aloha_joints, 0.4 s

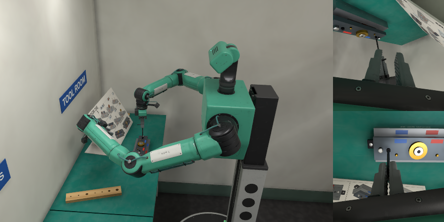R joints 71 61 -78 119 -101 90 -134, 493 -289 152, 0 0 -100, -20 98 0, 4. L joints 64 2 -52 55 -83 88 81, 654 -120 195, -36 -68 -64, 67 -67 33, 22. Torso joints 674. Base. Camera 247 1253 1071, 6 -88 -46, -100 -8 3
[1.122, 0.034, -0.916, 0.966, -1.456, 1.534, 1.409, 0.20, 1.230, 1.057, -1.365, 2.075, -1.760, 1.567, -2.346, 0.04, 0.674, 0.000, 0.000, 0.000]

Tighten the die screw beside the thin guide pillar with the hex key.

[1.122, 0.034, -0.916, 0.966, -1.456, 1.534, 1.410, 0.20, 1.226, 1.056, -1.367, 2.076, -1.770, 1.564, -2.367, 0.00, 0.674, 0.000, 0.000, 0.000]
